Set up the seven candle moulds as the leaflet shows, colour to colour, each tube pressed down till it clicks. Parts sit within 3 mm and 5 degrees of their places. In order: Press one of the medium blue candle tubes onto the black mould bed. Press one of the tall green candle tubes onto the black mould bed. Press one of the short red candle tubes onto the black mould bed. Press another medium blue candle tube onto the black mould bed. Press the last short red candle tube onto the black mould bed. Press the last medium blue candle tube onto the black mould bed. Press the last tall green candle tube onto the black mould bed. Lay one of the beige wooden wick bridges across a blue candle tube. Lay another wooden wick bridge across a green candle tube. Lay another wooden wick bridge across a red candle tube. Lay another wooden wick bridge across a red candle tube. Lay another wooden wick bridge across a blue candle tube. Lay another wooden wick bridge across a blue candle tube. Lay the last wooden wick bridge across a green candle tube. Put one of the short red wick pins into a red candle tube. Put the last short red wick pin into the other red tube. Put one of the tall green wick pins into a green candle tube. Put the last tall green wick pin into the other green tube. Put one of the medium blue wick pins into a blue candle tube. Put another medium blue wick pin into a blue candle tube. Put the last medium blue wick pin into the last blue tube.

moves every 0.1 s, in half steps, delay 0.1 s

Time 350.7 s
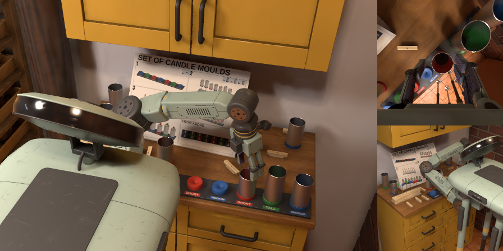C537 R550719503518598512555500417067e461694527

R524492570512488492500
R539502578514486491500e506504500
R556514578515486489500e522510501
R567522579515486489500
R575524578513486489500
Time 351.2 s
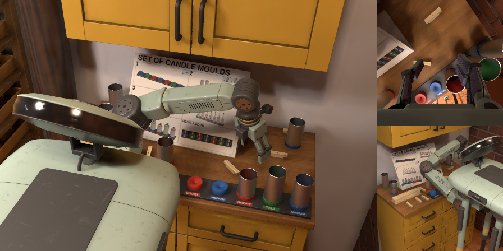C537 R557718519523594523564503423074e462695527

R578520575513486487500
R576512575511486488500
R578506579511484488500
R576498582511484488500
R575492582510486486500
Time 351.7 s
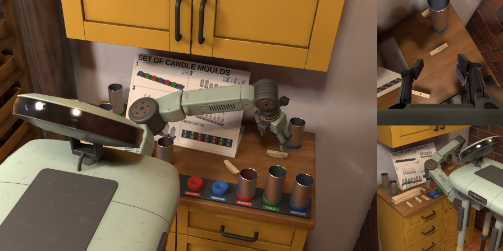C537 R577722539528589535574504433074e475696525

R571486579508486487500
R569484573509486489500
R563482567509488490500
R549484557508490493500
R534486543506492494500
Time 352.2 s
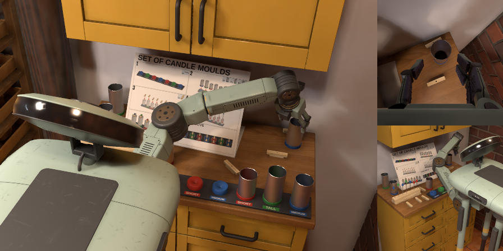C537 R595719559530584544582501443074e492696519

R524488532
R514492516503498497500
hold
hold
hold
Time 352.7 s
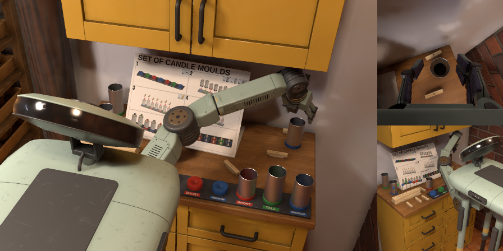C537 R601717566531582548584500446074e499696515

R501518502
R501536502
R501548502
R500548500
R499548498
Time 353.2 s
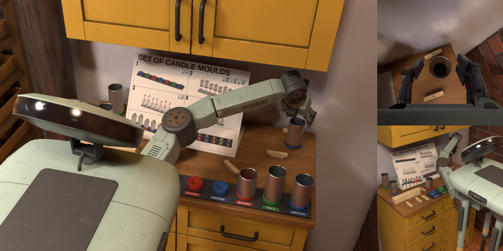C537 R601723567531582548584500446074e497699517

R500542500
R500532500
R498522501
R500510500
hold
